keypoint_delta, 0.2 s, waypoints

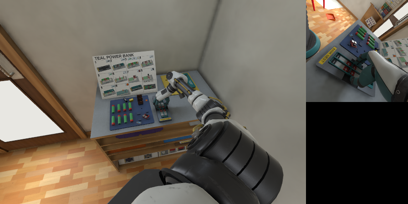R 59 674 565, 0 100 2, -98 0 -21, 41, tips 16 18 124, 24 74 126, 7 74 125, -10 43 56, -22 42 51. Base. Head -46 48. Camera 1523, 0 75 66, 100 0 0

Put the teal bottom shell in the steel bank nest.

R500501499505500502497500500t500498500i500502500m500502500r500500500l501499501 B500500500
